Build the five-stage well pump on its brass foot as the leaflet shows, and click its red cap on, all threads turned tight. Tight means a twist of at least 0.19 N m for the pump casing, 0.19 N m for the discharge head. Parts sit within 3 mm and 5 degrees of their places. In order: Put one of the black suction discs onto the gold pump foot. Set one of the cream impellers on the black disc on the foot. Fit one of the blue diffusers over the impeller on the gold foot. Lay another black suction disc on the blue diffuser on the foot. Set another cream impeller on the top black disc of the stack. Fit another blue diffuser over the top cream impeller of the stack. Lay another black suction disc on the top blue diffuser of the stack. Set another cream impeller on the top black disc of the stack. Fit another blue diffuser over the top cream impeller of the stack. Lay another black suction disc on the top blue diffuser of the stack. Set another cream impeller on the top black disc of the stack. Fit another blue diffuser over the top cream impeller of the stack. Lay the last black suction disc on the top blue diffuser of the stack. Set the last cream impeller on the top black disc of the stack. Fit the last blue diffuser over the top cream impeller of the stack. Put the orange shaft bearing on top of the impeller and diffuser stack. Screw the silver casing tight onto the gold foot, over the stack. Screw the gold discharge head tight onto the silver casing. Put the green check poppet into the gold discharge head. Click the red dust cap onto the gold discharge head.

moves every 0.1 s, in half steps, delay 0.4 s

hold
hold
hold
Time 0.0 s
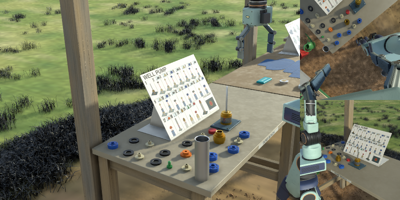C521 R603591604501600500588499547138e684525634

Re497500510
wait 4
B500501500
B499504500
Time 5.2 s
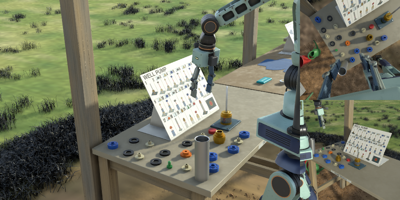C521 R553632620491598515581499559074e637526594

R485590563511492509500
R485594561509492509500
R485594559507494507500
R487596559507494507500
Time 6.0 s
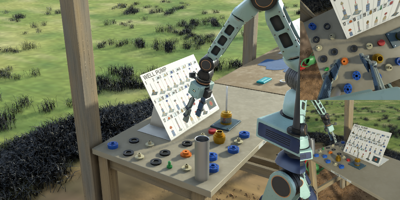C521 R546674648477594526573499568074e599539600

R491546525
R495522511502498502500
hold
hold
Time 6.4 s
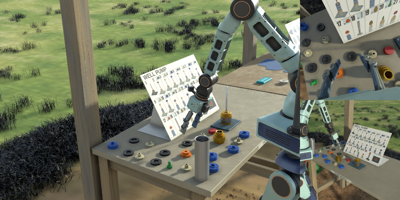C521 R543692659472592528570499571074e589550616

hold
R496524500
R494546501498500502500
R494548501
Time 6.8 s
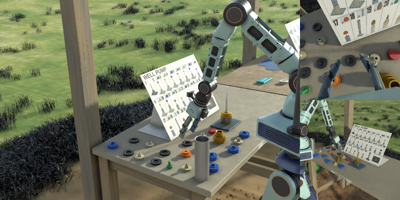C521 R542696661470591529569499572074e587552618

R498536500500500500467
R500522498500500500500
R500514500
R500506502
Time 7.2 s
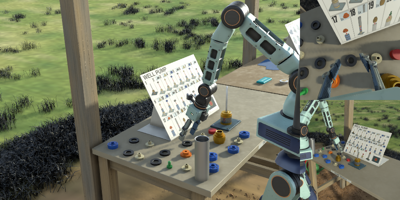C521 R541701661470591529569500572074e584556621

R500502500
hold
hold
hold
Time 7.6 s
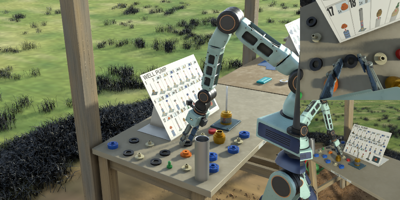C521 R541707661470591528569500572051e582560623

hold
R507480507
R515458514
R524440523
R533430530
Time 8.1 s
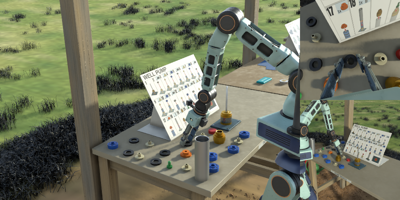C521 R541707662470591528569501572049e582560623

R542424541
R551420548
R556422553
R558426553
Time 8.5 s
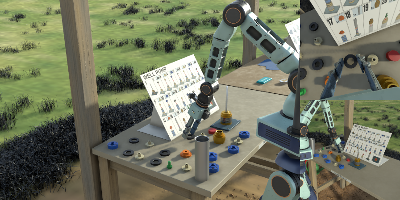C521 R545697665470591528569501572049e588554624

R560428555500498500500
R562432557
R563434562
R563438562
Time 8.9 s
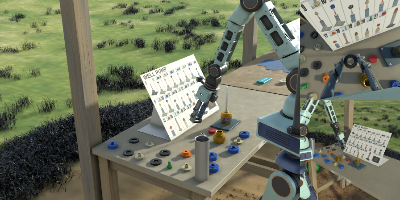C521 R557680676470591529569500572049e606541626

R567442562
R571444567
R573448567
R573454569
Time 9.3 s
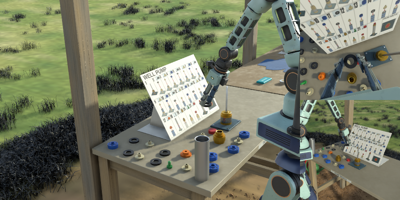C521 R571665688470591528568500573049e627534629

R567466564500500500500
R560476555
R549488546
R538496535
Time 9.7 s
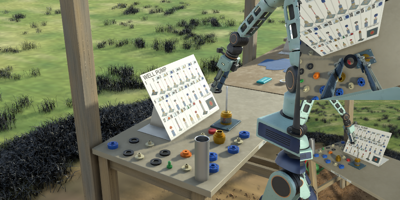C521 R586653702470591528568500573049e642532628

R522502519
hold
R500500500
hold
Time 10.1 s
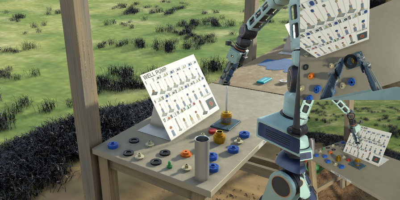C521 R598649713470591528568500573049e649532631

R500502500
R500512500
R500528500500498500500
R500554500
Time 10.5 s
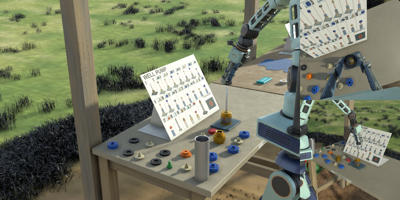C521 R600649715470591528568500573049e651533632

R500578498
R498592498
R498602498
R500608500
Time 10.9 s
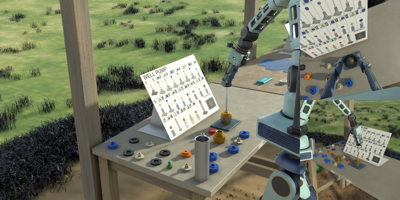C521 R600653715470591528568500574049e651534634

R502604500
R500576498
R500538500
R502518498
